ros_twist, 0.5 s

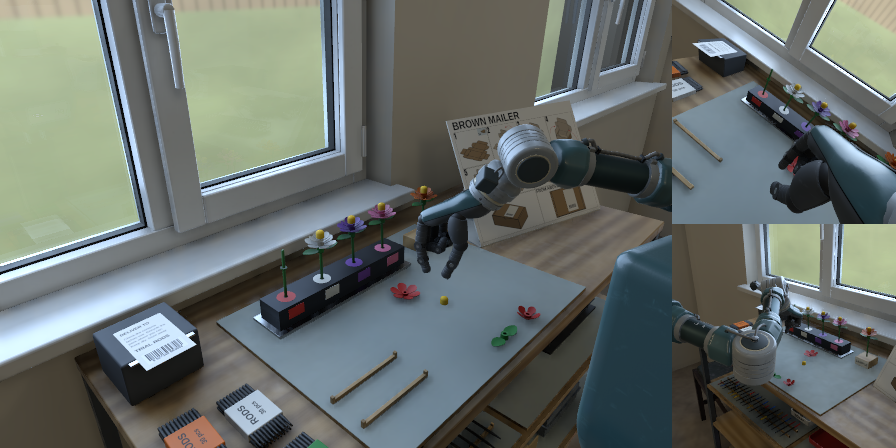R 498 -67 928, -10 16 -98, 89 46 -1, 9, tips 15 30 125, 16 63 126, 7 43 74, -10 40 66, -21 39 59. Base. Camera -43 375 1329, 82 -40 -42, -45 -89 -3

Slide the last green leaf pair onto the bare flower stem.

twist: {linear: {x: -0.123, y: -0.135, z: -0.105}, angular: {x: -0.26, y: -0.13, z: -0.27}}
gripper: {position: 0.009}
thumb: {thumb_x: 0.000, thumb_y: 0.000, thumb_z: 0.000}
index: {index_x: 0.000, index_y: 0.000, index_z: 0.000}
middle: {middle_x: 0.000, middle_y: 0.000, middle_z: 0.000}
ring: {ring_x: 0.000, ring_y: 0.000, ring_z: 0.000}
little: {little_x: 0.000, little_y: 0.000, little_z: 0.000}
cmd_vel: {linear: {x: 0.000, y: 0.000}, angular: {z: 0.000}}
